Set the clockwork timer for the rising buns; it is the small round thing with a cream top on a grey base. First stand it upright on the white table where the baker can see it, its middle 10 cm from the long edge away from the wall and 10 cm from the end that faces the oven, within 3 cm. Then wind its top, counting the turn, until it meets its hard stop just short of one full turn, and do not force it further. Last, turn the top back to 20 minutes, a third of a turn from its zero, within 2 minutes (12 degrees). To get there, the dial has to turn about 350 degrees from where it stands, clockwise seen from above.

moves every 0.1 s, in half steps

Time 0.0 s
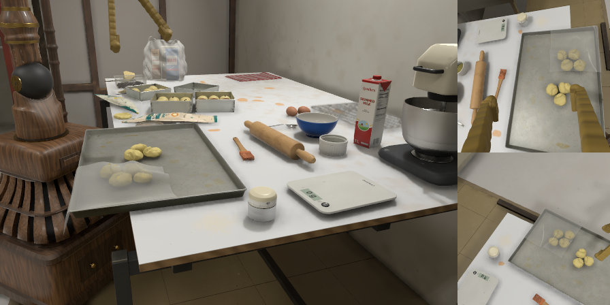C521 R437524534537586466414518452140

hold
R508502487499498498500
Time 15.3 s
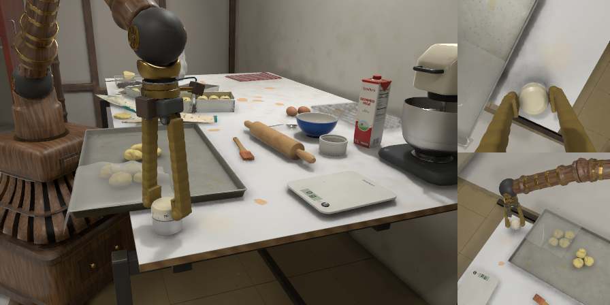C521 R468594413500600500574500432060

R501522502500590500500
R501522502500590500500
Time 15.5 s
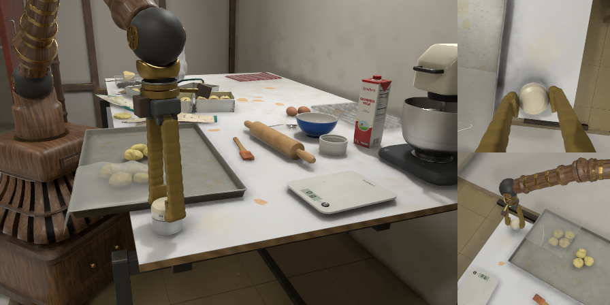C521 R468594413500600500547500412060

R501522502500590500500
R501522502500592500500
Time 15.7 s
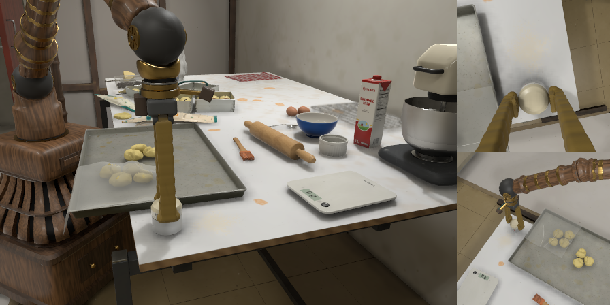C521 R468594413500600500524500403060

R501522502500592500500
R501522502500590500500
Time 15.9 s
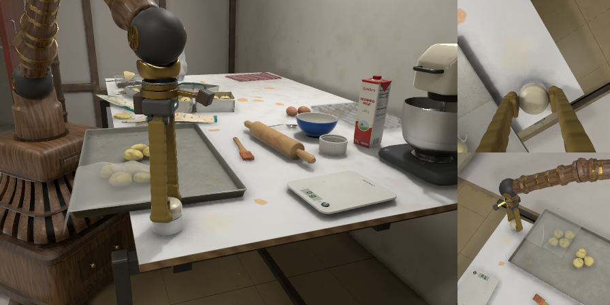C521 R468594413500600500482500402060

R501522502500580500500
R501522502500568500500
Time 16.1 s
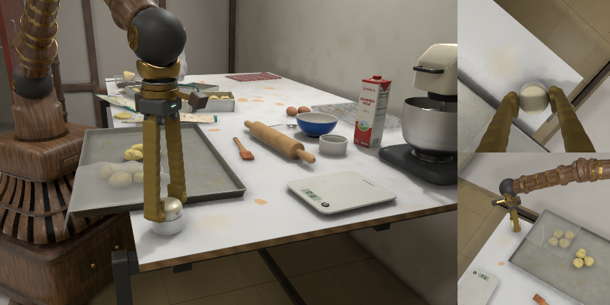C521 R468594414500600500459500409060

R500522500500542500500
R500522500500516500500
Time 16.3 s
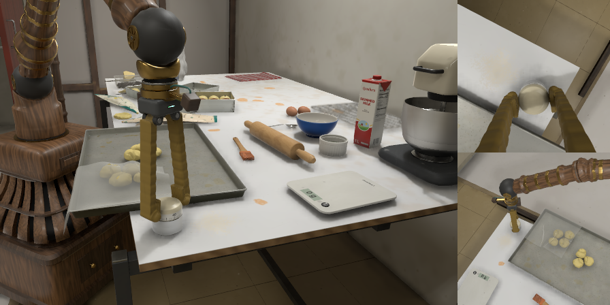C521 R468594414500600500439500421060

hold
hold
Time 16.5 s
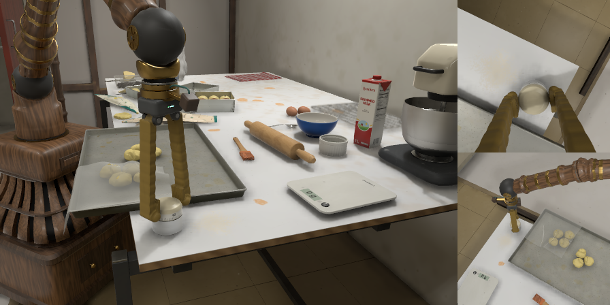C521 R468594414500600500438500422060

R500512500
R500502500501502502515
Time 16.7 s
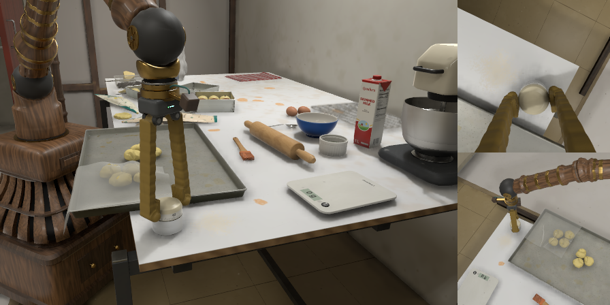C521 R468594414500600500437500422060

R500500500
hold
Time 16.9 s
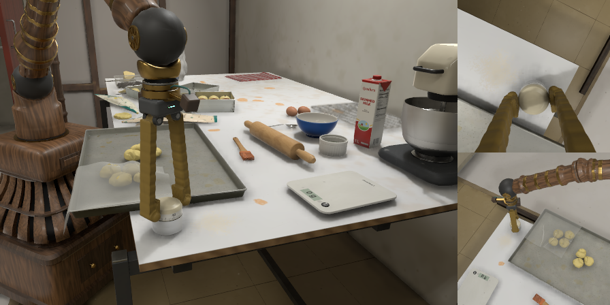C521 R468594414500600500437500422060

hold
hold
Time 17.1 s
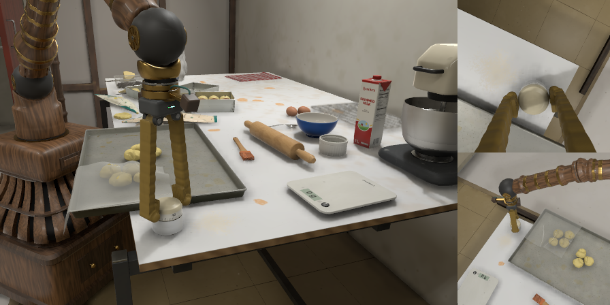C521 R468594414500600500437500422062

hold
hold
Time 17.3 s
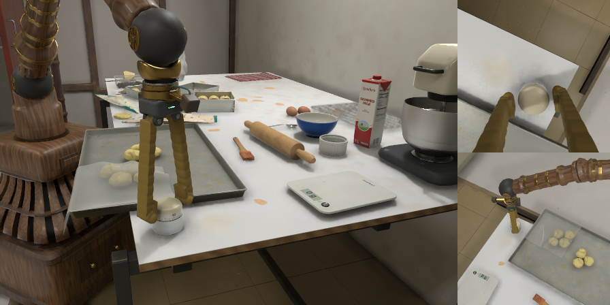C521 R468594414500600500437500422076

hold
R498498501500498500500
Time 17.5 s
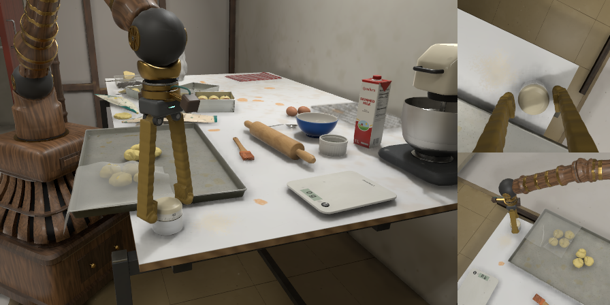C521 R468594414500600500437500422076

R500498500500486500500
R500498500500470500500
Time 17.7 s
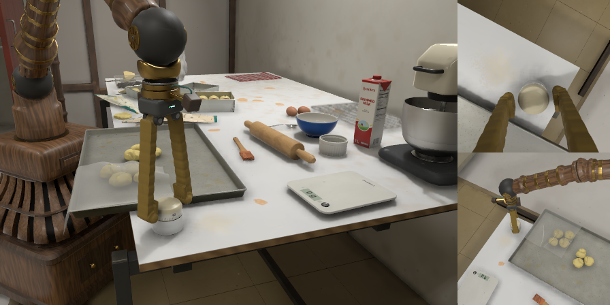C521 R468594414500600500440500420076

R500498500500446500500
R500498500499432498500
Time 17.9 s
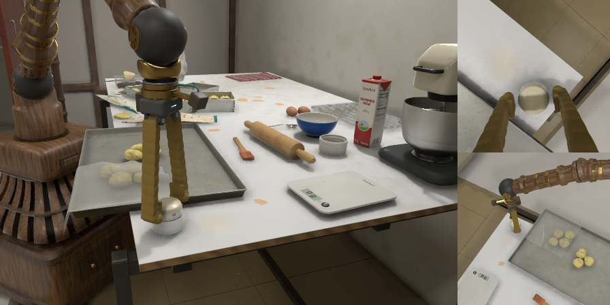C521 R468594414500600500457500410076

R500500500499452498500
hold
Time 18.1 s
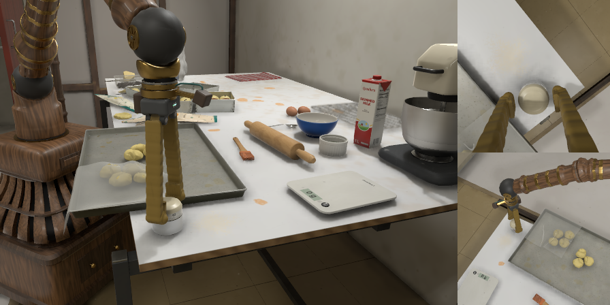C521 R468594413500600500476500403076

hold
R501498502500500500471
